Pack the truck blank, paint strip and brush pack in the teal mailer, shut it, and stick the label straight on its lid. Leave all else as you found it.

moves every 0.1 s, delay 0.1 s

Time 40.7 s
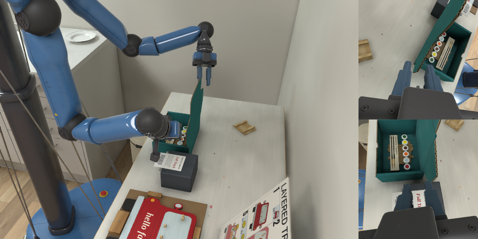C536 R501669459530573562595481477024e418655456 L527663537496576435401489493026e451633571

R518498499
hold
R500499500
hold
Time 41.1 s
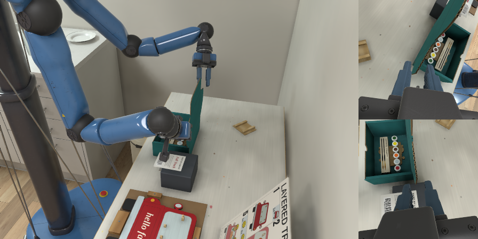C536 R506668459529573561595483475024e422654455 L527663538496575434401489493026e451633571

hold
L500500500
R501505504501500503500 L499505497501500503500
R503513512502500508500 L497512491502500509500
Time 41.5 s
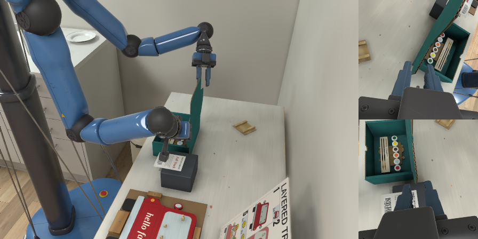C536 R506668459529573561595483474024e422654455 L527663537496575435401489493026e451633571

R504517515503500511500 L497514488503500511500
R504515512503500510500 L497513489503500510500
R502510508502500507476 L498509492502500507500
R500504504 L499504496
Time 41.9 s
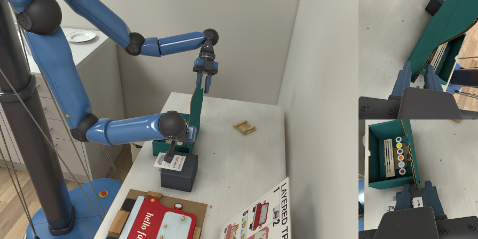C536 R508676464518574565597499474024e426654454 L526670532483577438404473493026e455629568

R499500502500500501500 L499500499
R499499501
hold
hold
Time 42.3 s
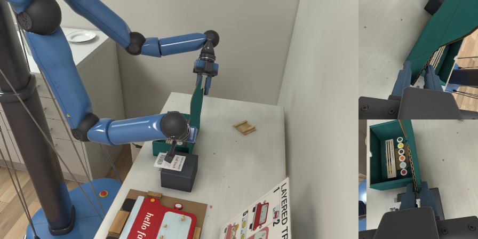C536 R508676465517574565597500474005e426654454 L526670532483577438404473493026e455629568

hold
hold
L500500500
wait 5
L499499501
hold
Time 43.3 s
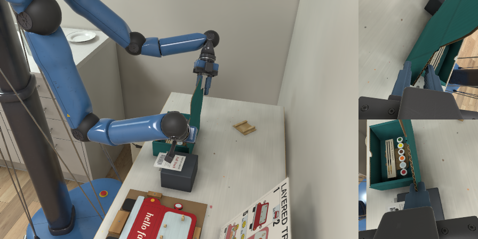C536 R508676465517574565597500474002e426654454 L526670532483577438404473493026e455629568

L500500500
hold
hold
R497500501500508500500 L496499499502492500500
R494500502500516500500 L492498499503484500500
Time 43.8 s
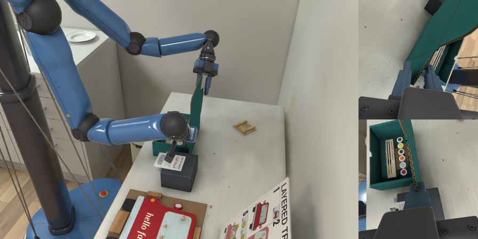C536 R508676465518574564596500473002e424654455 L526670532484577438404473491026e453631568

R492500503500518500500 L490498499503481500500
R492500504500519500500 L491498499504481499500
R494500504500519500500 L494500498504482500500
R495500504500518500500 L496501497503482501500
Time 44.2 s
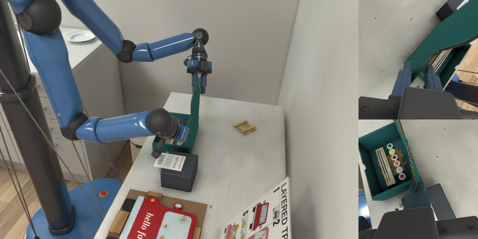C536 R505676466533574558587500450002e414655459 L522669532500580440409475466026e444639567

R496500505500518500500 L497500498504482501500
R495500506500519500500 L497500497504482501500
R495500506500519500500 L497500496503482501497
R496500506500518500500 L497500496503481501508
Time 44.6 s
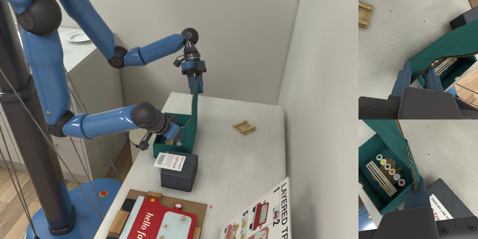C536 R503676468550574544566500425002e398655464 L521669531517584448425477438026e434645565

R497500507500518500500 L498500496503481501500
R498500508500518500500 L499500495503482502500
R498500508500517500500 L499500495503482502500
R499500507500517500500 L499500495503481502500
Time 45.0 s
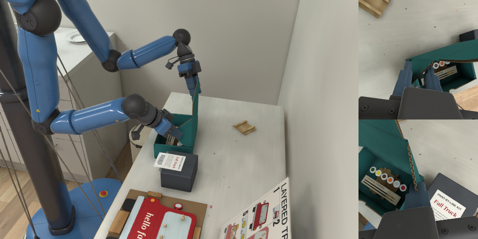C536 R501676471561574528543500410002e389653463 L520669529528587459446479419025e429647562

R499500508500518500500 L499500495503481502500
R500500509500518500500 L499501494503482503500
R500501509500518499500 L499501494502482502500
R499502509500517498500 L499501494502482501500
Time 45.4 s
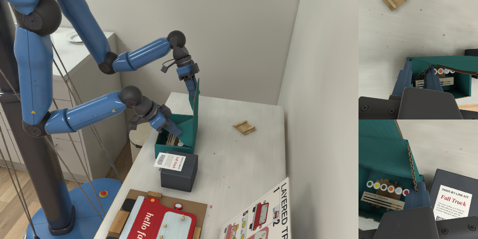C536 R501676474566574510515500401002e386653457 L519669528534590472472481406025e426648559

R499503509500517496500 L498501495501482500500
R499504509500517495500 L496502495500482499500
R498505509499515492500 L494503496498483497500
R496507509499513490500 L493504497497486496500
